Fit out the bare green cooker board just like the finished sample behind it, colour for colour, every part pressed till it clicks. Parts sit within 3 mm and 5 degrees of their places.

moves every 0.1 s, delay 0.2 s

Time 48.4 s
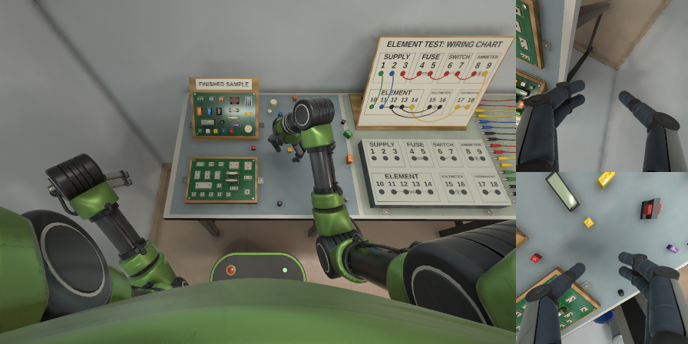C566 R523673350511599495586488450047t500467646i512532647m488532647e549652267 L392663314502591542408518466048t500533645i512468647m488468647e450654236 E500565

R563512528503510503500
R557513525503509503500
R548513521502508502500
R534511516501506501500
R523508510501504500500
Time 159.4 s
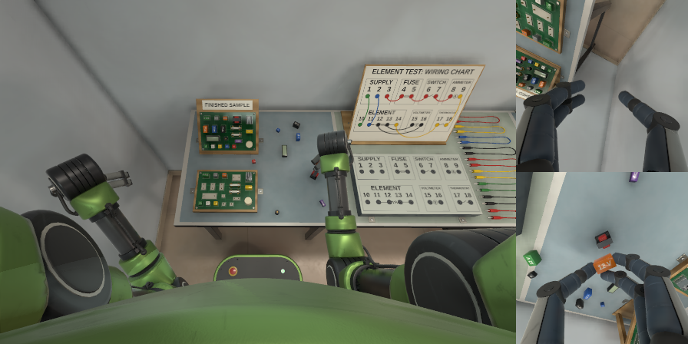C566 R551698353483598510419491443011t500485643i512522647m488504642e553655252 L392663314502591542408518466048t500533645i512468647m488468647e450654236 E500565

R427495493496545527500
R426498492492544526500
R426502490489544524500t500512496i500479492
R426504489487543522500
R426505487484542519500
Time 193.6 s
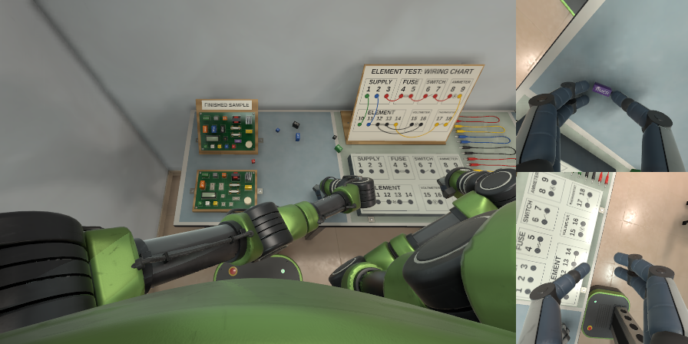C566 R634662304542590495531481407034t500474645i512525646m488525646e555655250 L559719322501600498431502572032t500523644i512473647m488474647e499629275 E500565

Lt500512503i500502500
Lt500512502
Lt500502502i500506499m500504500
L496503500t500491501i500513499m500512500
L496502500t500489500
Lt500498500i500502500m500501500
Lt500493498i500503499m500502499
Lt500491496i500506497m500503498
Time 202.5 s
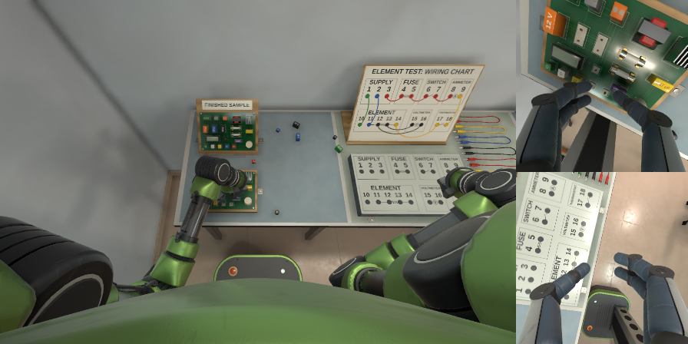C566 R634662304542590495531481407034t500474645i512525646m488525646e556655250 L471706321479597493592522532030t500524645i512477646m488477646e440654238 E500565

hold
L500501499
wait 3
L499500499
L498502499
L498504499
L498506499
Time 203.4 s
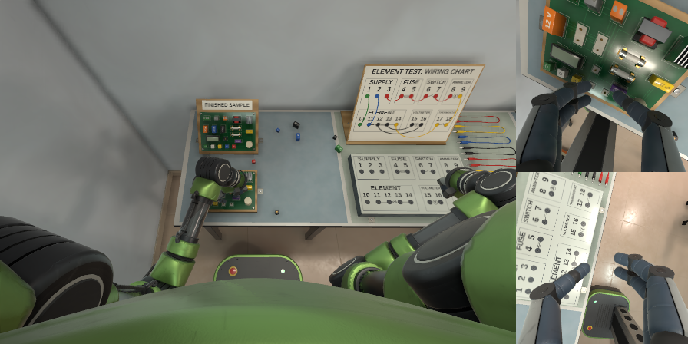C566 R634662304542590495531481407034t500474645i512525646m488525646e556655250 L471707321479597493592522532030t500524645i512477646m488477646e440654238 E500565

L499506499
L500506499
L499507499
L499509499t500502501
L498510499
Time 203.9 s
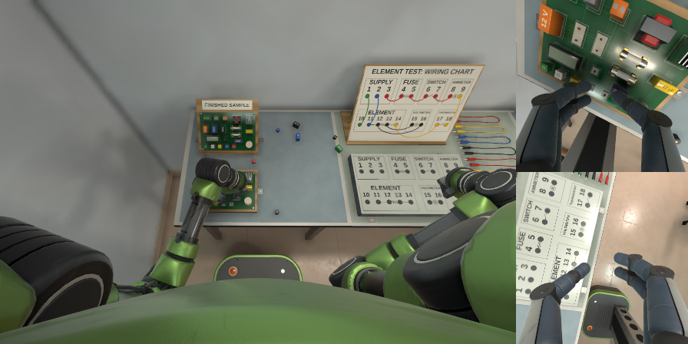C566 R634662304542590495531481407034t500474645i512525646m488525646e556655250 L470709321479598493592522532029t500523645i512477646m488477646e439654238 E500565

L498510498t500505502
L497511498
Lt500508503
Lt500508503
L496509498t500509503
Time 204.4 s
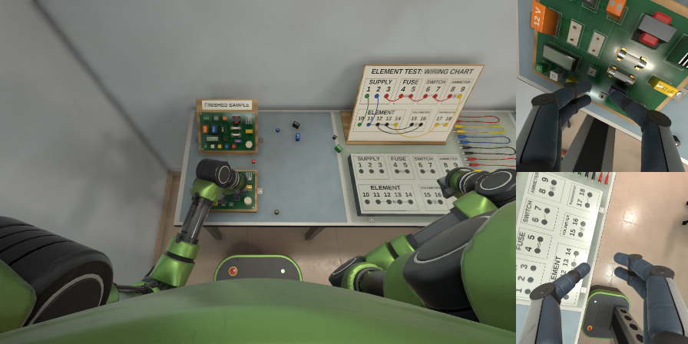C566 R634662304542590495531481407034t500474645i512525646m488525646e555655250 L471710322480598494592521532026t500520644i512477646m488477646e439654238 E500565

Lt500510504
Lt500511504
L496508498t500514504i500498500m500497500
L496504498t500516504
L497498499t500517504
L501490506500499501500t500517504
L507483516502498500500t500516503
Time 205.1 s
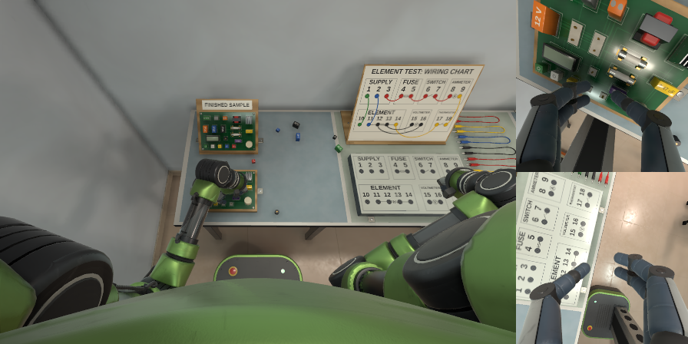C566 R634662304542590495531481407034t500474645i512525646m488525646e556655250 L471710322480598494592521532030t500523645i512475646m488475646e439654238 E500565

L515481531504498499500t500508501
L521483543506497497500t500494498
L525488552507495496500t500489497
L526495556506493495500
L527503557505491495500
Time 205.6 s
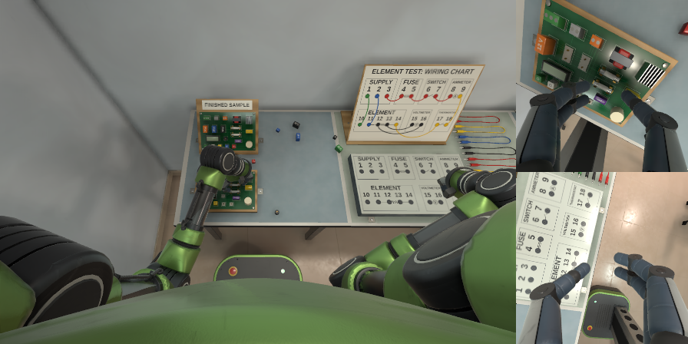C566 R634661304542590495531481407034t500474645i512525646m488525646e556655250 L476703334482598498592517536043t500535647i512475646m488474646e442655245 E500565

L527510555504489494500
L525516546502487493500t500499500
L521519535501486493500
L515518523500488494500
L509513514500491496500
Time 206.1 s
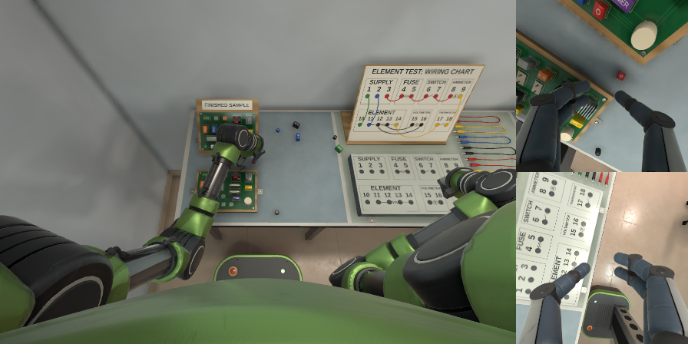C566 R634662303542590495531481407034t500474645i512525646m488525646e556655249 L488707358490600500585508552035t500527645i512475646m488474646e449652265 E500565

L504508506500495497500
hold
hold
hold
hold
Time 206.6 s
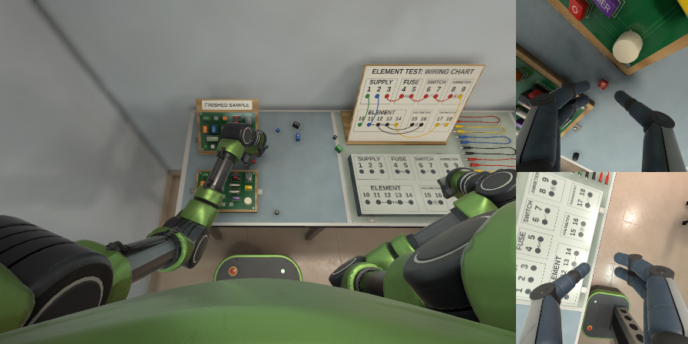C566 R634662303542590495531481407034t500474645i512525646m488525646e556655249 L492712363496600499580504560035t500527645i512475646m488474646e451651272 E500565

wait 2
L500507499500501500500t500495500i500505500m500505500
L501515499500502500500
L501518499
L500516499t500495500i500505500m500505500
L499510499t500495500i500505500m500505500
hold
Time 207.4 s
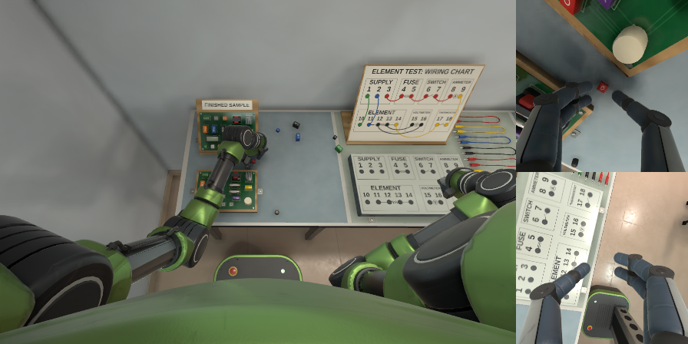C566 R634662303542590495531481407034t500474645i512525646m488525646e556655250 L492716363495600499581504559027t500523645i512479646m488479646e452650272 E500565

Lt500495500i500505500m500505500
L499500499t500495500i500505500m500505500
Lm500505500
Lt500495500i500505500m500505500
Lt500495500i500505500m500505500
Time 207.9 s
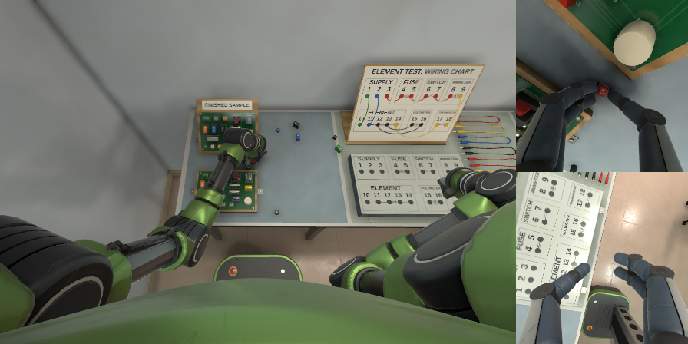C566 R634662303542590495531481407034t500474645i512525646m488525646e556655250 L492719363496600499581504559014t500516645i512485646m488485647e452650272 E500565

L499499499t500501500i500500499m500505500
L499494499t500501500i500500499m500505500
L499487498m500505500
L496476492502502500500t500494498i500504499m500502499
L491469483504504500500t500487495i500510497m500506497
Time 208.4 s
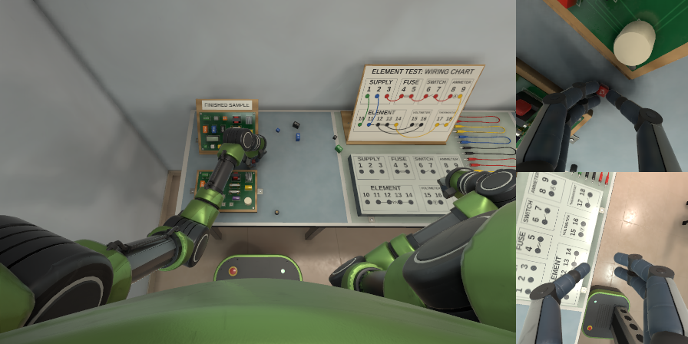C566 R634662303542590495531481407034t500474645i512525646m488525646e556655249 L492718363496600499581504559008t500515646i512487647m488492647e452650272 E500565

L484467467506507501500t500481491i500515494m500510494
L478469453506508502500t500483491i500517493m500510494
L474479441504507503500t500486493i500519492
L472490436501506503500i500520491
L472502434497504503500t500488495i500521491m500505498
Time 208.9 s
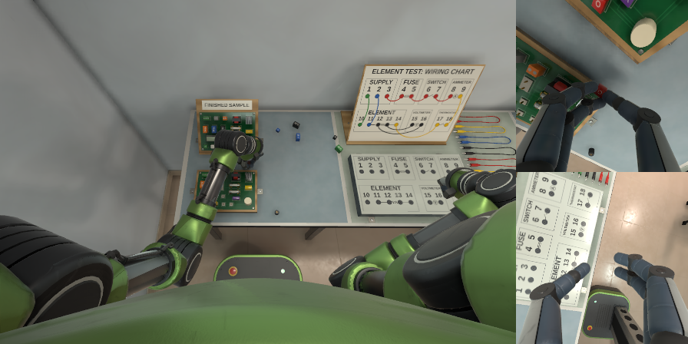C566 R634662303542590495531481407034t500474645i512525646m488525646e556655249 L488706353495600506585501553000t500508643i512486647m488500643e447654259 E500565

L473510436495503503500
L477515444494501503500
L481516454495501503500
L487514468496500502500
L491511479497500501500
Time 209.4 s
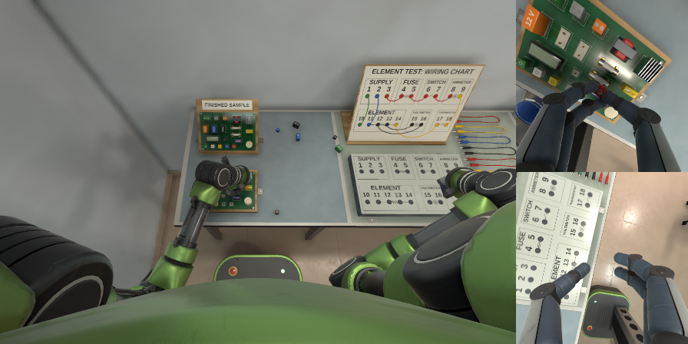C566 R634662304542590495531481407034t500474645i512525646m488525646e556655250 L476706325491599504588506548000t500509644i512486647m488501643e438654233 E500565

L496506489498500501500
hold
hold
hold
L499500500t500488495i500521490
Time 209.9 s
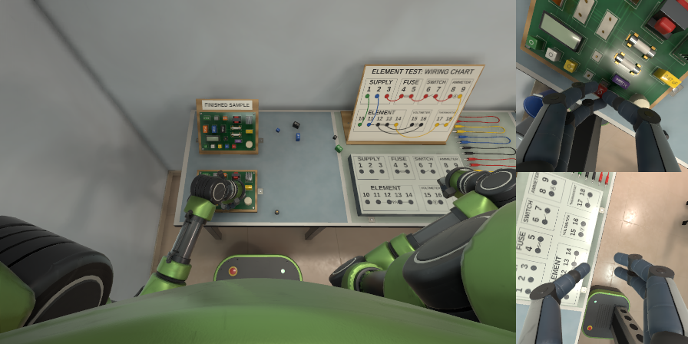C566 R634662304542590495531481407034t500474645i512525646m488525646e556655250 L473710316489599500588510547000t500509644i512486647m488501643e435652226 E500565

hold
hold
hold
hold
L501500500501499501500
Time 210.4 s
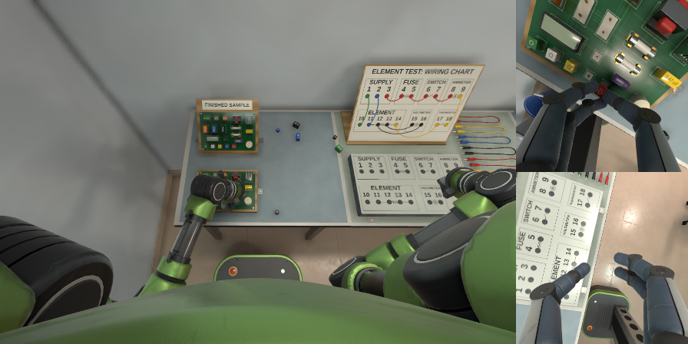C566 R634662304542590495531481407034t500474645i512525646m488525646e556655250 L472710316488599500588510547000t500509644i512487647m488501642e436652226 E500565

L503501501501498503500
L502502501
L501503501
L500504500501500500500
L499504500
L499503499i500522490
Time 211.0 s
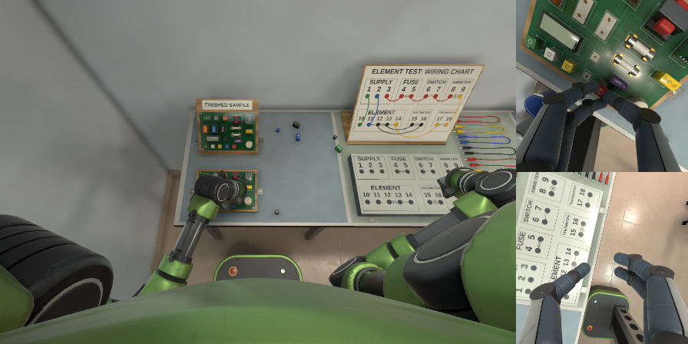C566 R634662304542590495531481407034t500474645i512525646m488525646e556655250 L473711316486599500586512549000t500509644i512487647m488501642e435652227 E500565

hold
hold
hold
L500502499t500480490i500528485m500510494
L500504499t500477487i500530482m500513492
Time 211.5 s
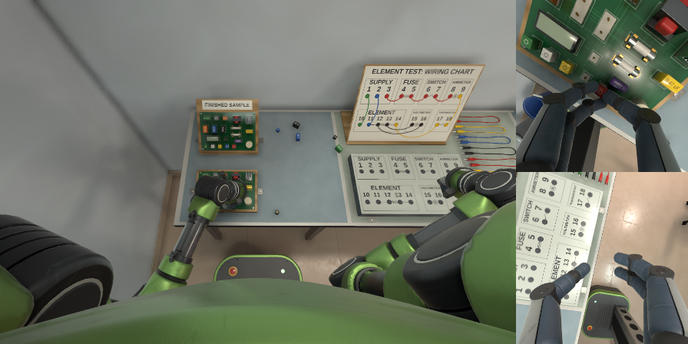C566 R634662304542590495531481407034t500474645i512525646m488525646e556655250 L473712317486599501587512549000t500509644i512487647m488501642e435652227 E500565

L499505499t500476487i500531482
Lt500477487
L500503500i500532482
L500505499
L499507499
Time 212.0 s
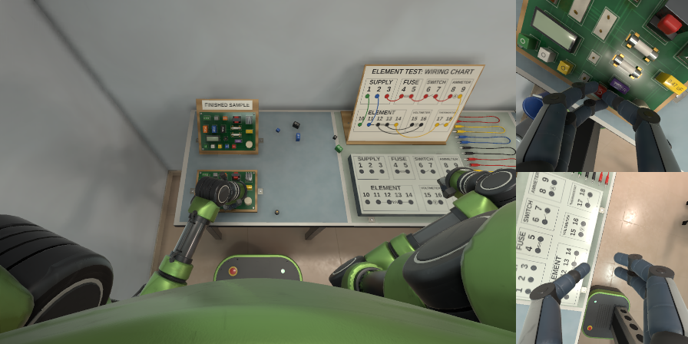C566 R634662304542590495531481407034t500474645i512525646m488525646e556655250 L473714317486599501587512549000t500508644i512487647m488504641e435652227 E500565

L499508499
L499508499t500479489i500532481
hold
hold
R492502506498492498500 L499503499t500484492i500526487m500508495
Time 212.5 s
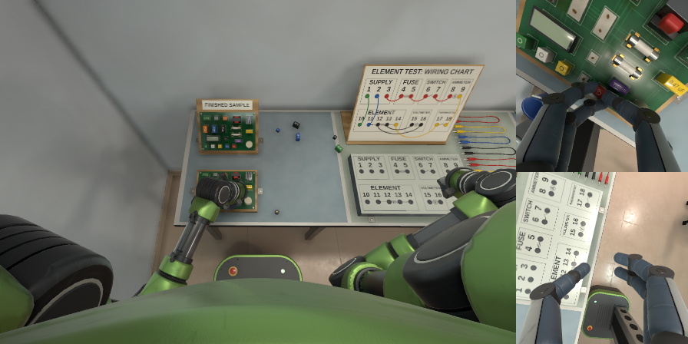C566 R634662304542590495531481407034t500474645i512525646m488525646e556655250 L473715317486599501587512549000t500507643i512486647m488504641e435652228 E500565

R484506513495483497500 L500499499500500500500t500495498i500510497m500503499
R473510521492472494500 L500499499t500501500i500500501m500499500
R466512527490463492500 L500499499t500502500i500498500m500498500
R459515533488454490500 L499498499t500503500i500497500m500497500
R454517538487448488500 L499496499t500504500i500497499m500496500
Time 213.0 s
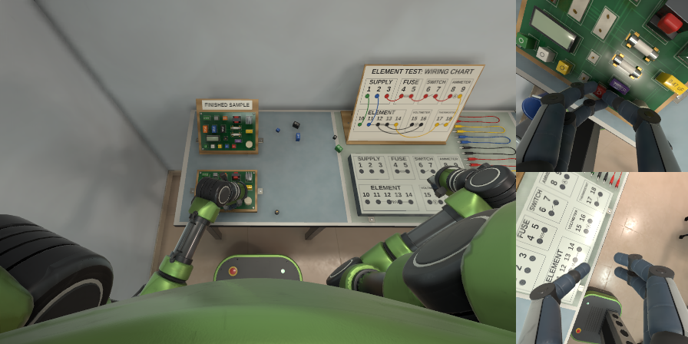C566 R630664308546589498546474415034t500474645i512525646m488525646e554655249 L473714317485599502587512549000t500509643i512485647m488503642e435652227 E500565

R451519542487444487500 L500489500t500506501i500496500m500486503
R451519544488443486500 L498481500t500506502i500497500m500485504
R452518546489443486500 L491471500t500505502i500501500m500486504
R452518548490443485500 L480463500500499502500m500491502
R451518550492443484500 L464458501500498504500i500502500
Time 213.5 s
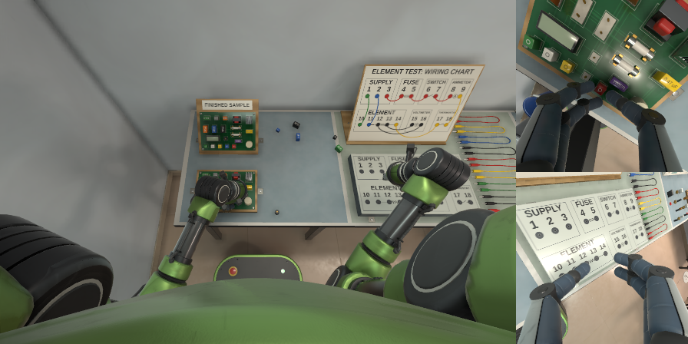C566 R609671326555580524583449479034t500474645i512525646m488525646e550655244 L473711317486599502587512549012t500515644i512481647m488492644e435652227 E500565

R451518551493443484500 L450456501500496505500t500501500m500497501
R450518552494443483500 L439457500500495506500t500501500
R449517553494444482500 L434460500501494507500
R449517553496444482500 L432463500503494507500
R449517552497445482500 L432465499505493507500
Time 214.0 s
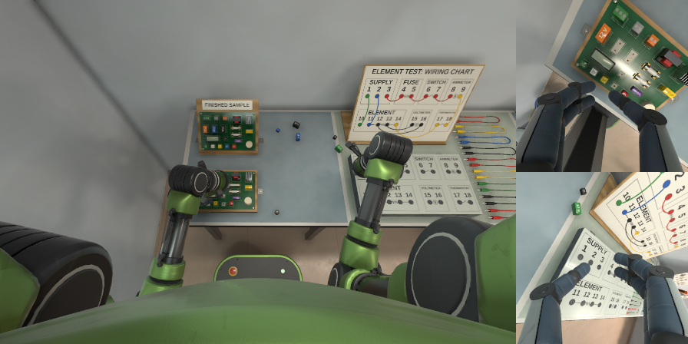C566 R587680349538573557551432553034t500474645i512525646m488525646e553655248 L456692317481598501584515552019t500518645i512482647m488483646e439652224 E500565

R448518551498445482500 L431466498507492508500
R447518550499445481500 L431466498508490508500
R446519549500444481500 L430467497508490508500
R445520548500444481500 L431468498508490508500
R445522547501444480500 L439471498507491507500
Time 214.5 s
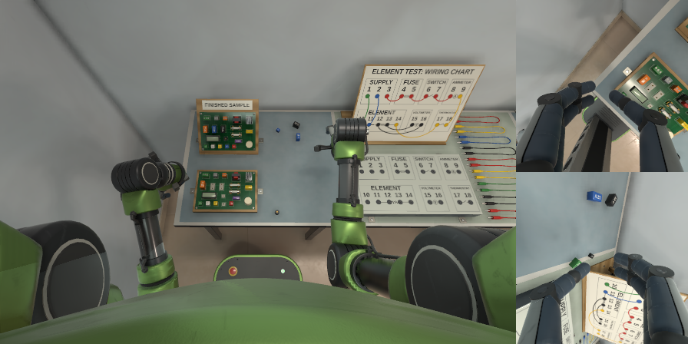C566 R562688374500570571472431567034t500474645i512525646m488525646e553654261 L425676317471595507575518563019t500519645i512482647m488482647e448652224 E500565

R444523545503444480500 L450476498506493506500
R445526542504444481500 L464483498504495504500
R447528538505445481500 L476489498503497503500
R454528531505451483500 L488494499
R463527523505460486500 L495497499
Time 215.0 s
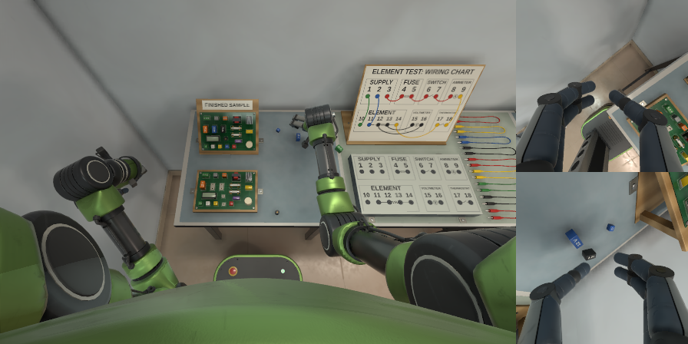C566 R535699395463575556414450511034t500474645i512525646m488525646e550649279 L400664316462592512565517574019t500519645i512482647m488482647e451654234 E500565

R475521515504472491500
R485515509503482495500
R493507504502491498500
hold
hold
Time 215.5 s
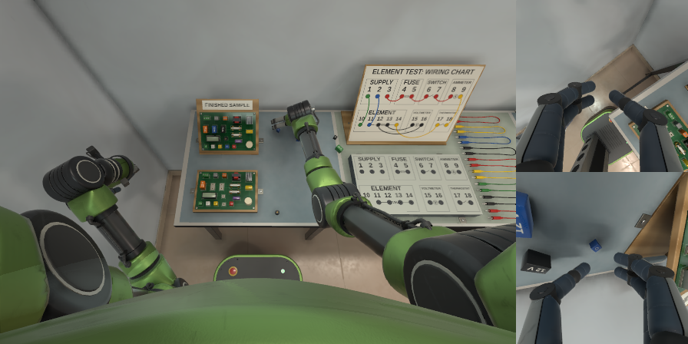C566 R519711404452581534416468457034t500474645i512525646m488525646e545642294 L396663315460591513564517575019t500519645i512482647m488482647e450654235 E500565

R500500499500500500500
hold
hold
hold
hold
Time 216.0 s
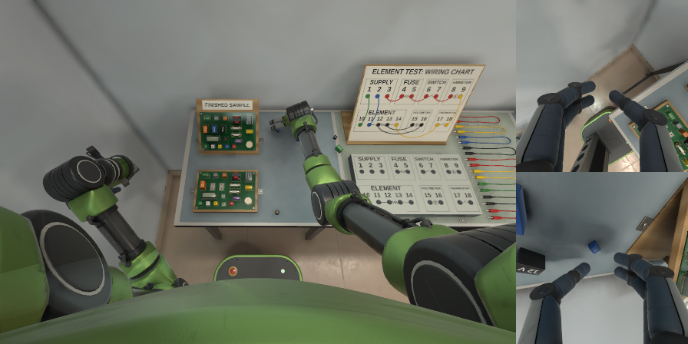C566 R518712405452581533417469454034t500474645i512525646m488525646e545641295 L396663315460591513564517575019t500519645i512482647m488482647e450654235 E500565

hold
R501499499 L501499499
R502499499
L501499499
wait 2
R501506498500501500500t500503500i500496500m500496500
R502513497500503500500t500504500i500495500m500495500
R502517497
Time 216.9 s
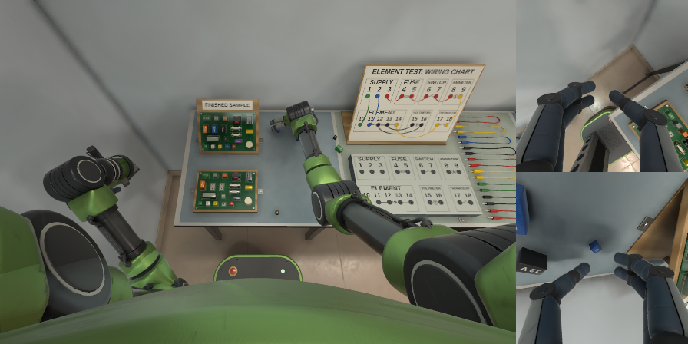C566 R518712405452581533417469454034t500474645i512525646m488525646e545641295 L396662315460591513564517575019t500519645i512482647m488482647e450654235 E500565

R501516497t500504500i500495500m500495500
R500510498t500504500i500495500m500495500
R500504499i500495500m500495500
R500503498500500500500t500503501i500495500m500495500
Rt500503501i500495500m500495500
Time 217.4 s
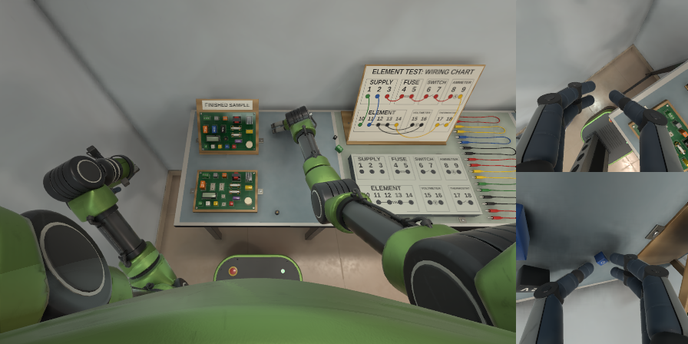C566 R519717404453581535416470456021t500480645i512519647m488519646e545641296 L396662316460591513564517575019t500519645i512482647m488482647e450654235 E500565

Rt500503501i500495500m500495500
Rt500504501i500495500m500495500
Rt500504500i500495500m500495500
R499501498t500499500i500499500m500495500
R499496498m500495500
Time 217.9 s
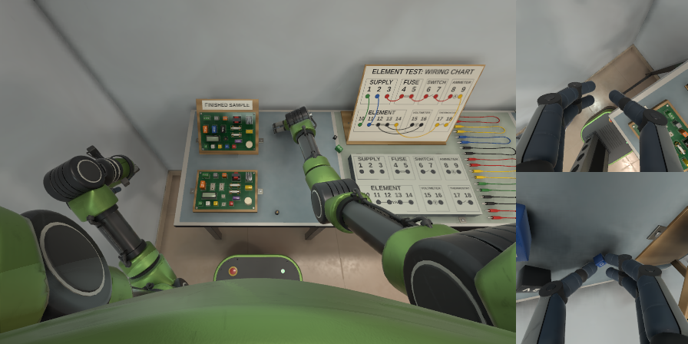C566 R519718405453581535415470456010t500485645i512512647m488512647e545641296 L396663316460591513564517575019t500519645i512482647m488482647e450654235 E500565

R498488497t500501500i500498499m500498500
R495478491500499500500t500508498i500493498m500496498
R490472482501497501500t500514495i500489496m500493496
R481471468501494501500t500509497i500491497m500496498
R473473456501491502500t500508496i500489495m500497498
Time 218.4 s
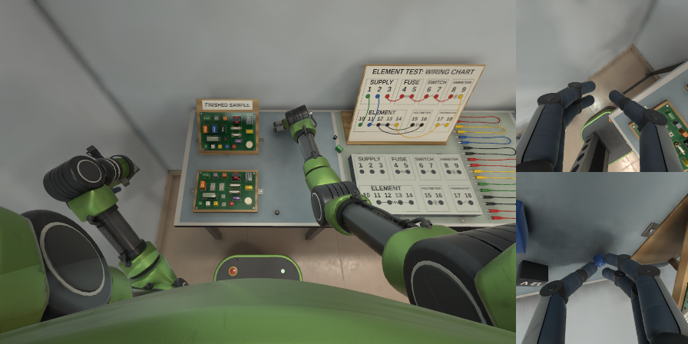C566 R518714403453581535416470456006t500486645i512512647m488506646e545642293 L396663315460591513564518575019t500519645i512482647m488482647e450654235 E500565

R467478448501489501500t500508496i500486494m500498499
R464483444501488502500t500510495i500484493m500496498
R463487442501487502500t500512495i500483493m500495498
R462490441501486502500t500513494i500482491m500495497
R462493441500485501500i500481491m500495497
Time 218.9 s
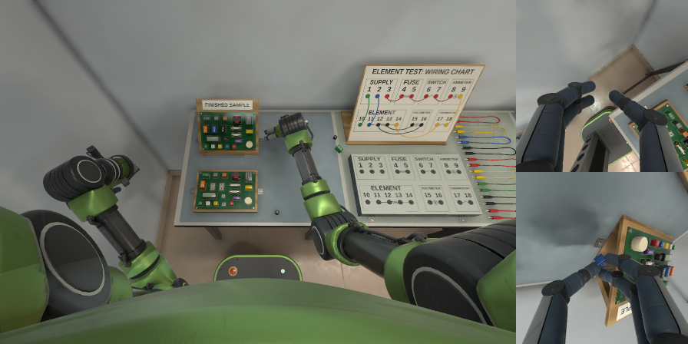C566 R507703384447580530422470445000t500489644i512512647m488501643e545650275 L396662316460591513564517575019t500519645i512482647m488482647e450654235 E500565

R461496441500484501500t500514494i500480491
R461499442499483501500m500496498
R461501442499483501500
R461503442498483501500
R462506442498482501500
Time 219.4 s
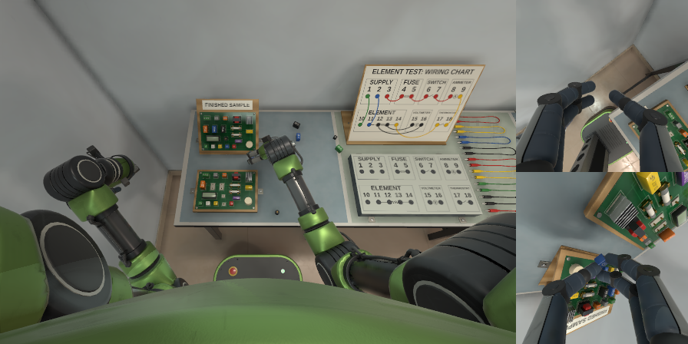C566 R489700357441579517438469428000t500490644i512512647m488498642e548654257 L396663316460591513564517575019t500519645i512482647m488482647e450654236 E500565

R463510442498482500500
R464513444498483499500
R469516451497485499500
R476517461497488499500
R484515473497492499500
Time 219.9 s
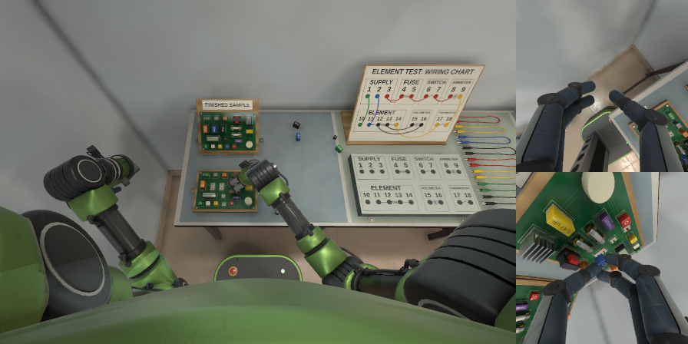C566 R472704331439579499459468415000t500490644i512512647m488498642e552655249 L396663316460591513564517575019t500519645i512482647m488482647e450654236 E500565

R491511482498495499500t500510496i500481491m500498499
R496506490t500504499i500485494m500502502
R499502496499499500500t500502500i500487495m500504502
Rt500503499
Rt500505498i500488495
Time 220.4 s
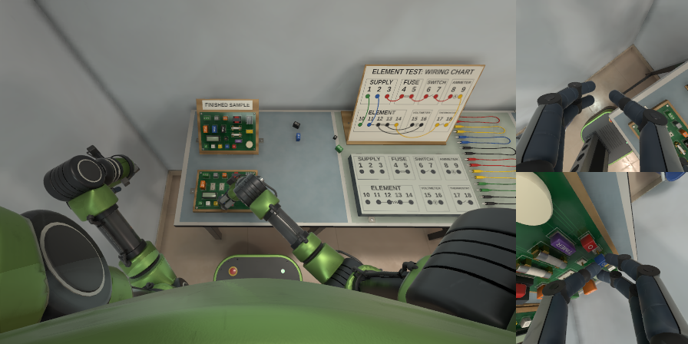C566 R465710318442580489469465412000t500489644i512512647m488499642e553655248 L396663316460591513564517575019t500519645i512482647m488482647e450654236 E500565

Ri500489495
hold
hold
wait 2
R501501499500500503500
R502501499500500505500
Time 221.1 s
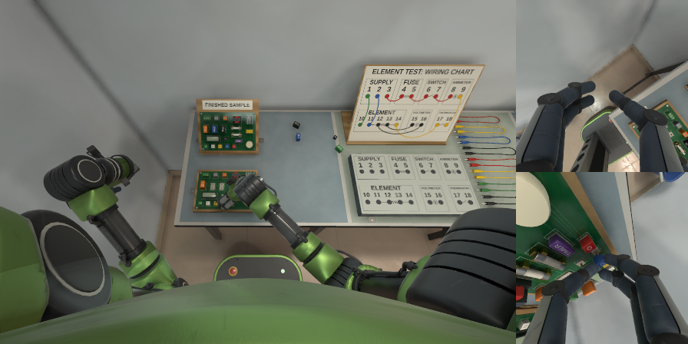C566 R465710318442580488469465412002t500487645i512511647m488502644e553655248 L396663316460591513564517575019t500519645i512482647m488482647e450654236 E500565

R502502498
R501502499
R501503499500500501500
R501504499
hold
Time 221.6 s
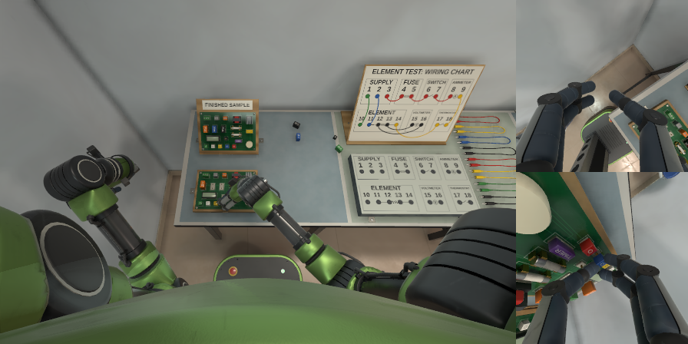C566 R465711318438578488471463412002t500487645i512511647m488502644e554655247 L396663316460591513564517575019t500519645i512482647m488482647e450654236 E500565

R500502499
hold
hold
hold
R500501499t500510496i500486494m500497499
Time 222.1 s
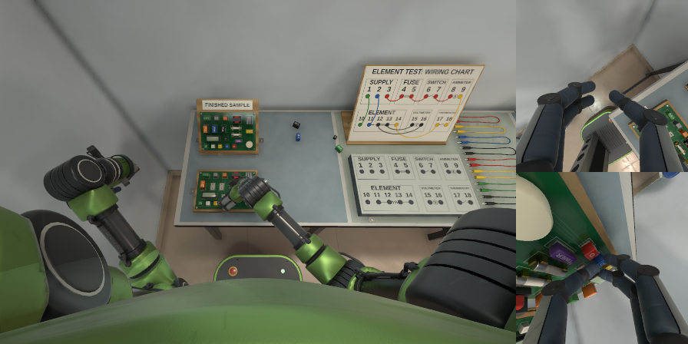C566 R465712318438577488471463412002t500487645i512511647m488502644e554655247 L396663316460591513564517575019t500519645i512482647m488482647e450654236 E500565

R500503499t500512495i500485493m500495498
R500504499
R500504499t500514494i500482492m500494497
R500505499t500517492i500479490m500493496
R500506499t500519490i500476488m500492495
R500508499t500521489i500473486m500490494
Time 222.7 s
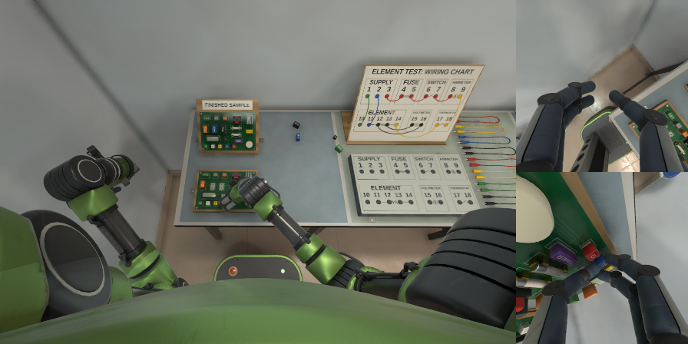C566 R465713318438577488471463412000t500489644i512512647m488499643e554655247 L396663316460591513564517575019t500519645i512482647m488482647e450654236 E500565

R500509498t500522487i500470484m500489493
R500509498t500523488i500469483m500488493
Rt500522488
Rt500521489i500468483
hold
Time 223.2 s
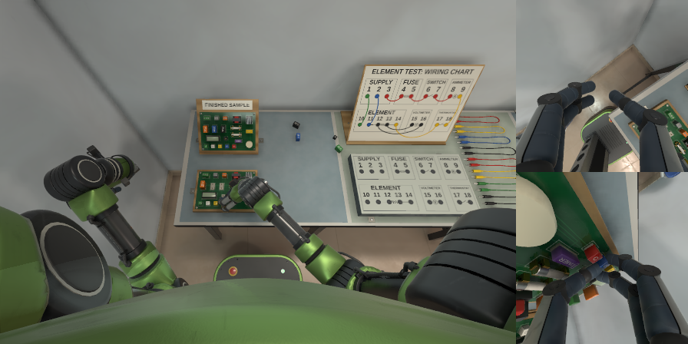C566 R465714319437577488471463412000t500492642i512513647m488496641e553655248 L396663316460591513564517575019t500519645i512482647m488482647e450654236 E500565

hold
R500503498t500511495i500482493m500495497
R501500499t500501500i500499500m500499500
R500499499500500500500t500499500i500501500m500501500
Rt500498500i500502500m500503500
R500499499t500497500i500503500m500504500
R500496499t500491501i500507499m500514502
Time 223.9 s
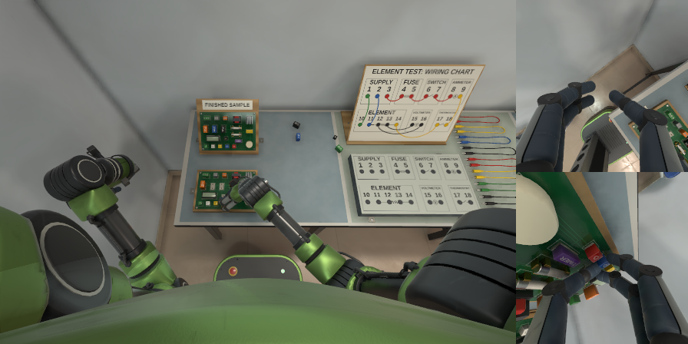C566 R465714319438577488471463412000t500490643i512515648m488498642e553655247 L396663316460591513564517575019t500519645i512482647m488482647e450654236 E500565

R501491499t500484502i500514499m500520504
R502486498501499499500i500511499m500523504
R509480498503496495500i500506500m500518503
R520476496505492489500t500496501
R536480495508486479500t500498501m500506501
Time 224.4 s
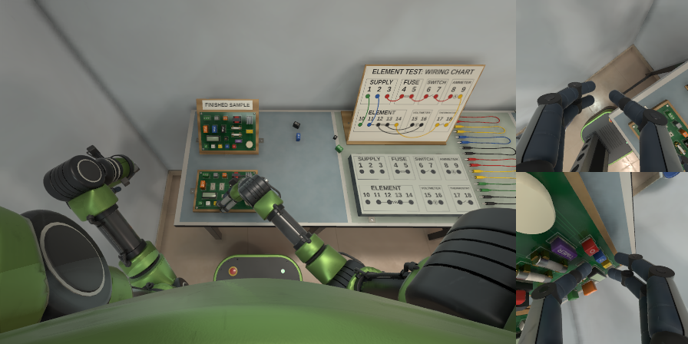C566 R465710318438578488471464411030t500475645i512527647m488518645e554655247 L396662316460591513564517575019t500519645i512482647m488482647e450654236 E500565

R550487492509481471500
R559496490508477465500t500499500
R563502490505475463500
R563508489500475463500
R562513489496477464500
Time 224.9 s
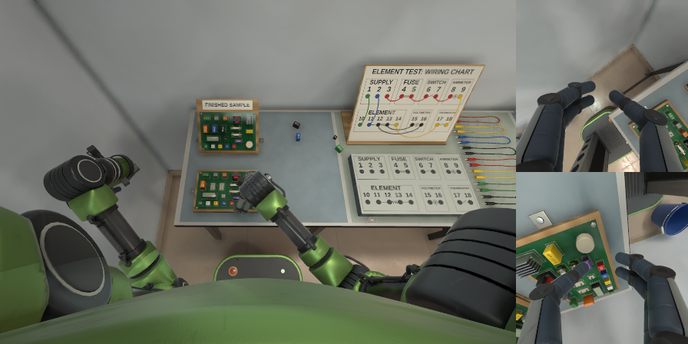C566 R485704316476596487486484402037t500472646i512527647m488526646e556655244 L396663316460591513564517575019t500519645i512482647m488482647e450654236 E500565

R555515490494480468500
R545514492494484473500
R532511494495488481500
R520507495496492487500
R511504497
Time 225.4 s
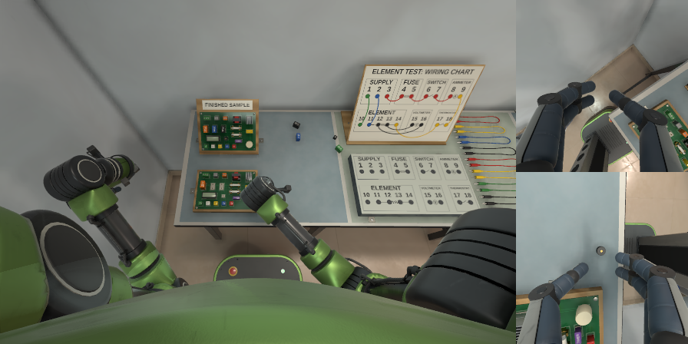C566 R511710312529594483509479403038t500472645i512527647m488526646e558654243 L396663316460591513564517575019t500519645i512482647m488482647e450654236 E500565

hold
hold
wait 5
R501507499t500504500i500495500m500496500
R502515499t500505500
R502519499499500500500t500505500i500495500m500495500
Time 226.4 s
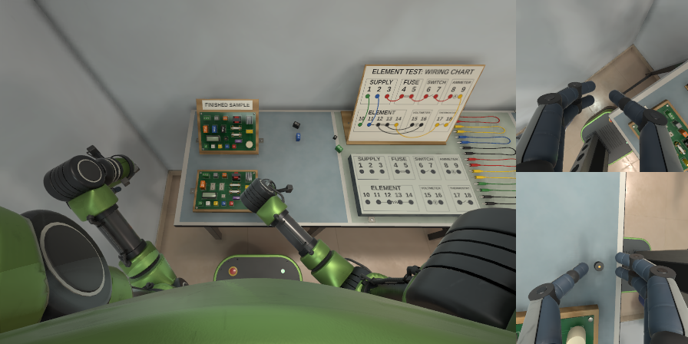C566 R515712312537591482512476404038t500472645i512527647m488526646e558654243 L396663316460591513564517575019t500519645i512482647m488482647e450654236 E500565

R502517499t500505500i500494500m500495500
R501511500500500500500t500505500i500495500m500496500
Rt500505500i500494500m500495500
Rt500504501i500494500m500496501
Rt500503501i500494500m500496500
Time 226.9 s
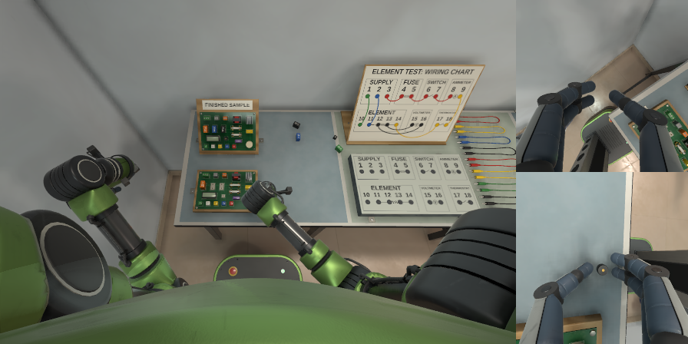C566 R516718312537591482512476404023t500479645i512520647m488520646e557655244 L396663316460591513564517575019t500519645i512482647m488482647e450654236 E500565

R501503496t500503501i500494500m500495500
Rt500504501i500494500m500494500
Rt500505500i500494500m500495500
R502502496t500505500i500494500m500495500
R502497497t500499500i500494500m500499500
